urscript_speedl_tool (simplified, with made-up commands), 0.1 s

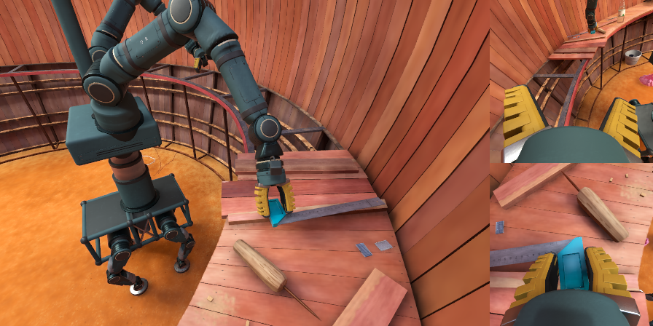R 77 410 389, 15 79 -59, -97 0 -24, 38. L -183 240 1221, 53 32 -78, -82 41 -39, 87. Camera 479, 0 57 82, 100 0 0

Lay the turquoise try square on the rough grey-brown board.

right: speedl(in_tool([-0.147, 0.001, -0.130, -0.13, 0.00, 0.17]), a=5)
right: rq_move(173)
left: speedl(in_tool([0.000, 0.000, -0.001, 0.00, 0.00, 0.00]), a=5)
left: rq_move(1)
